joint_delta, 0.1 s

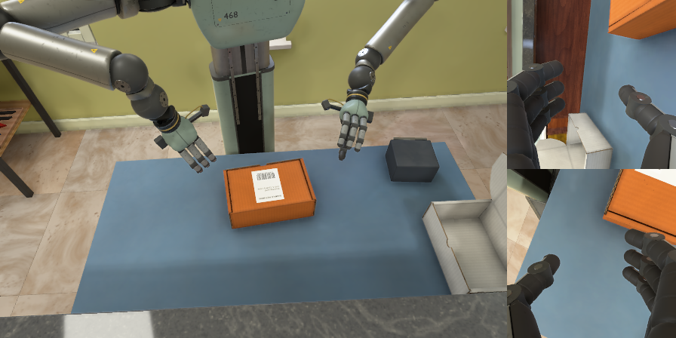R joints 99 68 -113 137 -65 6 138, 318 -214 177, -15 29 -95, 94 34 -4, 70, tips 0 -44 145, 23 43 147, 0 43 147, -23 43 147. L joints -11 74 -59 133 36 -8 44, 398 183 151, 80 -51 -32, -35 3 -94, 59, tips 0 39 145, 23 -38 146, 0 -38 147, -23 -37 147. Torso joints 807. Base. Camera 977 -178 858, -63 11 -77, 24 97 -6

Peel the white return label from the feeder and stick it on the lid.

done
